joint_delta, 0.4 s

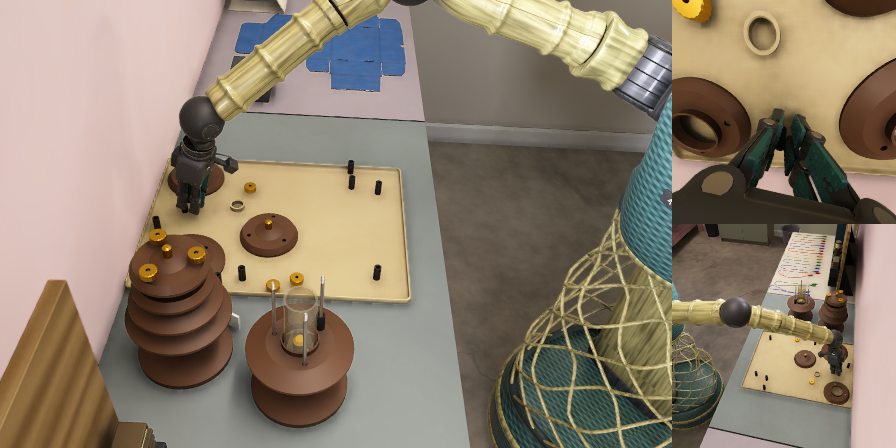R joints 116 37 17 63 -48 -48 -133, 919 -614 839, 16 -15 -98, 71 71 0, 13. Torso joints 602. Base. Camera 1189 420 1765, -39 -62 -69, -87 49 5

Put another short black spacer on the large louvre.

R549487483519504470531496 B500500500
